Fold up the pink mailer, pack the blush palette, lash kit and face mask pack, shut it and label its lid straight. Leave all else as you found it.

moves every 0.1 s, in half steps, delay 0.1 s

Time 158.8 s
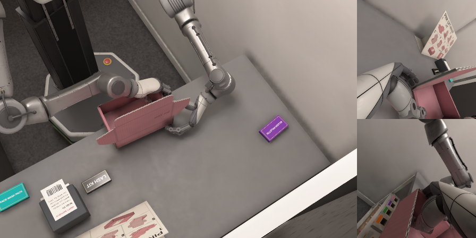C567 R496827408531594487585479548028t515531632i524574634m507575634r489577631e384766364 L507817386403523502491457590065t512490634i525410635m507409635r488409631e510771480

Re507514488 Le502534510
R502502501t501505499e506510492 L498508504e501526507
Rt501505499e504506495 Le499514502
hold
Lt502487500
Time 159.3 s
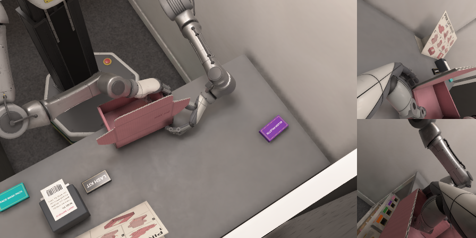C567 R496827408531594487585479548027t516531632i524574634m507575634r489577631e385769361 L507817386403523502492457590064t512489634i525410635m507409635r488409631e511779483

Rt501506499
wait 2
Rt499495502i501501502m500499502r500496500
R504502502t499494502i501499502m500498502r500495500
Ri501497501m500497501r500495500
R504502500t500503500i500498499m500500499r500496500 L499506502
Rt501508498i500497498m500500499 L505496498496502498500
Rt501510498i500497499m500499499r500498500 L514486493t502488499
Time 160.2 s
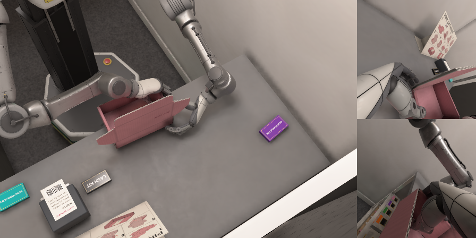C567 R497827408531594487585479548031t514526634i525573636m507573635r489572631e385769361 L507817386403523502492457590064t512489634i525410635m507409635r488409631e511779483

Rt501509499m500498500 L525486493
Rt500508499i500497500r500497499 L532494496t501497499
Rt500508498i499496499m500498500 L523510503t499508500
Rt501510498i499494499m500497500r500496499 L510518506t498511500
R498500504499500502500t501511497 L498516504
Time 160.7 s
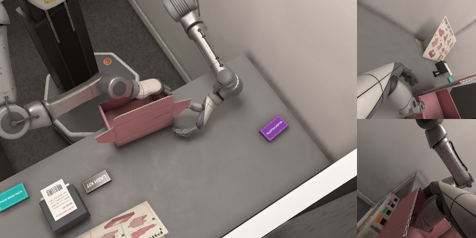C567 R497827408531594487585479548026t515530634i525572635m507572635r489572632e385769361 L513816384403523502492458591054t514479633i525410635m507409635r488409631e514773478

R501500503498500506500t501513497i500493498m500497499 L490510498t499505500
R503500503498500506500t501514497i499493498m500497499
R505498504498500506500t501515496i499492498m500497499
R505498504497500507500t501516495i499492498m500497499r500497499
R505498504497500507500t501518495i499491498m500496499r500497499
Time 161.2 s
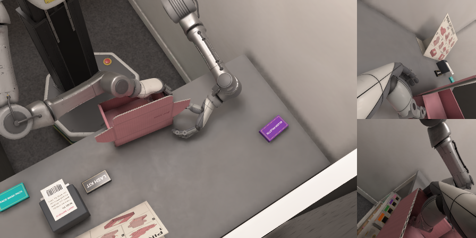C567 R498827408527595485586483549023t515531634i524570635m507571635r489570632e389767360 L513819384403523502492459591064t512489634i525410635m507409635r488409631e513772476

R505498504496500505500t501518495i499491498 L497498503
R503500503496500505500t501519494i499490497
R503500503498500506500t501519494i499489497m500496499r500498500
R503498503498500506500t501520494i499488497 Lt500501501
R503498503t501520494i499488497m499496499r500498500
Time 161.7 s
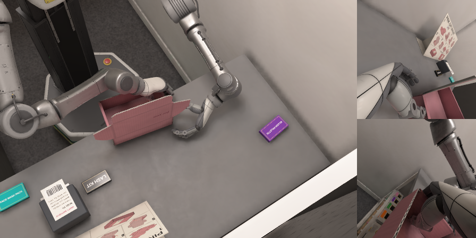C567 R499827409521596483587490549018t516534633i524569635m507568634r489568631e394765359 L513819384403523502492459591064t512489634i525410635m507409635r488409631e513772476

R501498503497500503500t501522493i499487496m499496499r500497499
Rt501522492i499486496m500495499
Rt501522491i499485495m500494498r500497499 Lt500499500
Rt500523491i499485495m500494498
Rt500523491i498485495
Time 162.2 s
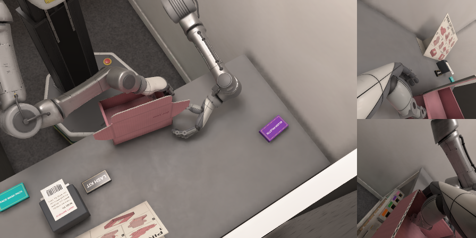C567 R499827409519596481587492549011t517538633i524565634m506565634r489565630e396764359 L513819384403523502492459591065t512490634i525410635m507409635r488409631e513772476

Rt500523491i498486495m500495499
Rt499521491i498485494m500495498r500499500
Rt499522491i498484494m500494498
Rt499524489i497483493m500493497
Rt499525489i497483493r500498500
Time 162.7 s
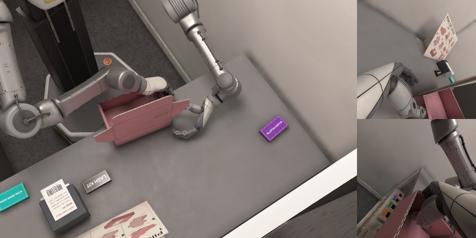C567 R499827409519596481587492549004t517542632i525563634m507563633r489563630e396764359 L513819384403523502492459591064t512490634i525410635m507409635r488409631e513772476

Rt500527487i497482492m499492497
Rt500528487i498481492r500498499
Rt500529486i498480492r500497499
Rt499529486m500492497
Rt499529486
Rt499530485
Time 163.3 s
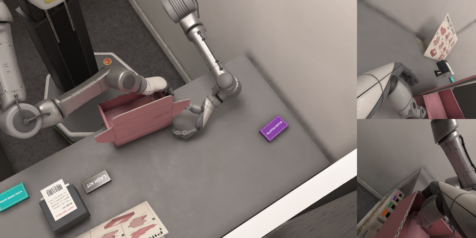C567 R499827409519596481587492549003t517542633i526562634m506562634r489562630e396764359 L513819384403523502492459591064t512490634i525410635m507409635r488409631e513772476

Rt499530485
Rt499530485
Rt499530485
R500500504t498530485 L499498508 B501500499
R503500514500498500500t498530485 L504498517500498500500 B502499495
R507500525500496500500t498530485r500497499 L511498531500496500500 B505497491
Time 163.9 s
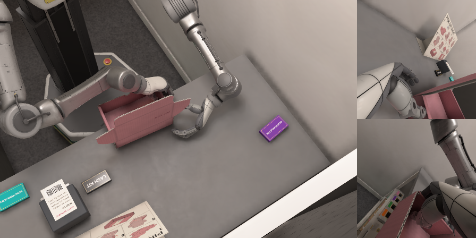C567 R499827409519596481587492549003t517542633i526561634m507562634r489562630e396764359 L513819384403523502492459591064t512489634i525410635m507409635r488409631e513773477

R509500534500494500500t498530486 L515496541500494500500 B507496486
R511500541500492500500t498530485 L516498546500494500500 B508495483
R514500545500492500500t498530485 L518498551500494500500 B509494482
R511500546500494500500t497530485 L517498553500492500500 B510494482
R511500541500494500500t497530486 L517498548500492500500t500500499 B509495482
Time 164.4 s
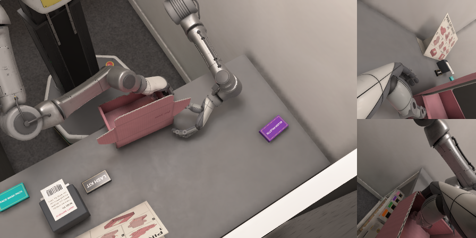C567 R499827409519596481587492549003t517542633i526561634m507562634r489562630e396766358 L513819384403524502492459591064t512489634i525410635m507409635r488409631e515780481

R509500534500494500500t497530486 L514498538 B507496485
R506500526500496500500t497530486 L509498530499498502500 B505497489
R502500516t497530486 L505498519 B503498494
R500500506500498500500t496530486r500496499
Rt496530486i495481491
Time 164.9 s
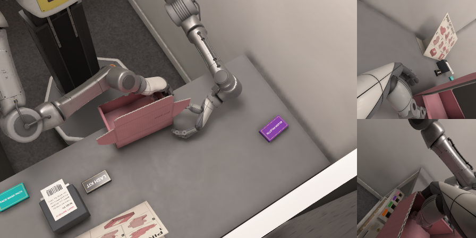C567 R499827409519596481587492548003t517542633i526561634m507562634r489562630e395768357 L513819384403524503493459591064t512489633i525410635m507409635r488409631e516785482

Rt496530485
Rt496530485
Rt496530486r500496498
Rt495529486i500480491 L497498501500498500500
Rt495529486 L497498501
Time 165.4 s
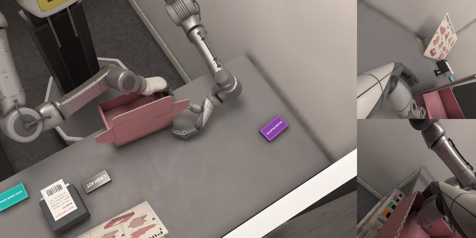C567 R499827409519596482587492549003t517542633i522561634m506561634r489561630e396768357 L513819384403523503493459591064t512489633i525410635m507409635r488409631e516784482

Rt495529486r500497499
Rt495530485i495482491
Rt495530485i494483492
R502498496t494530485 L502498496
R506498485500498500500t494530485 L507498488500498500500t500499500
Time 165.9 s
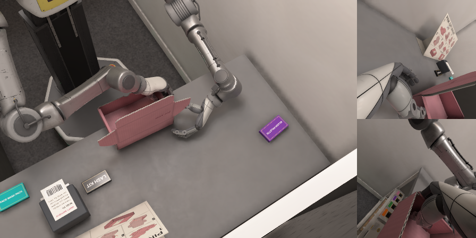C567 R499827409519596481587492549003t517541633i526560634m507561634r489562630e395768357 L513819384403523502492459591064t512490633i525410635m507409635r488409631e516785482

R512498472500496500500t494530485m500493497 L514498478500496500500
R515498465500494500500t494530486i496481491 L519498469500494500500
R518498462500492500500t494529486 L523498466501492498500
R518498462500492500500t493529486m499494497r500496498 L523498466501492498500
R515498463t493529486r500497499 L519496469500494500500
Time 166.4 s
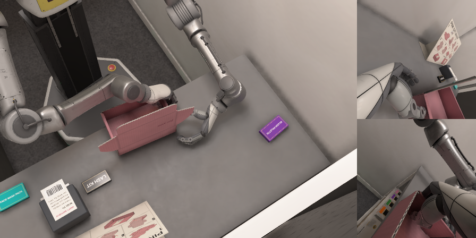C567 R503827400519597482584493553003t517542633i523561634m507561634r489560630e398762354 L518819376403523498488458590064t512489633i525410635m507409635r488409631e517780475

R513498469501496498500t493529486 L517496475498494499500
R509498478501496498500t493529486 L511498483
Rt492529486 L503498493
Rt492529486
Rt492529486
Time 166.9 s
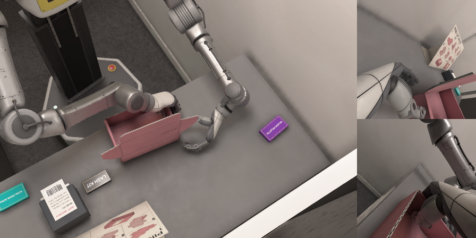C567 R506827394520596483583492555003t517542633i523562634m506561634r489559630e399757351 L522819370403523494485459590064t512489633i525410635m507409635r488409631e518775467

Rt492529486
Rt492529486
Rt492529486
R498498499500496500500t492529486m500494498 L499490502
R498498499500492500500t492529486 L501482503
R497498501500488500500t492529486 L498478504
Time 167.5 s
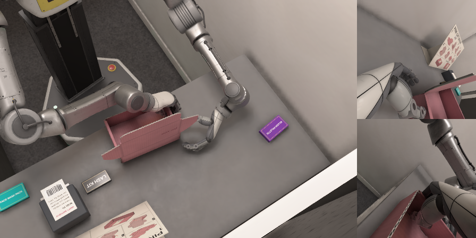C567 R506827394521596484582492556003t517542633i523562634m506561634r489559630e400756350 L522819370403523494485459590064t512489633i525410635m507409635r488409631e519775468

R497498501500486500500t492529485i499479490 L497478503
R497498501498486499500t492529485r500498499 L495480502
R497498501500486500500t492530485i496481491 L492482503
Rt493532485i492489495m500496498
Rt493532485i493487494 L495494502
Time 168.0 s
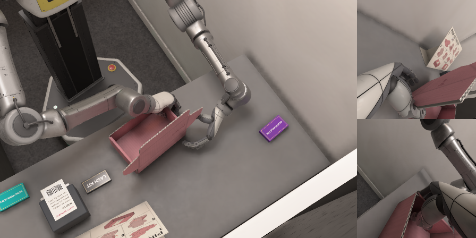C567 R506827394523596486575492566003t517539633i530558634m507560634r489561630e402750348 L521814371403524494485459590064t512489633i525410635m507409635r488409631e519777470

R499500502t492531485i496484492
Rt493531485i495481491m499493497
Rt493531485
Rt493531485
Rt493531485i501479490 L497496501
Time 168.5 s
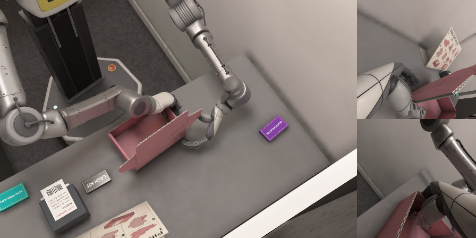C567 R506827394522596486574492567003t517541633i520561634m506561634r489561630e403749348 L521814371403523494485459590064t512489633i525410635m507409635r488409631e519777471

Rt493531486i502478490
Rt493531486
Rt492531485i500478490 L497498501
Rt492531485i499479490
Rt492531485
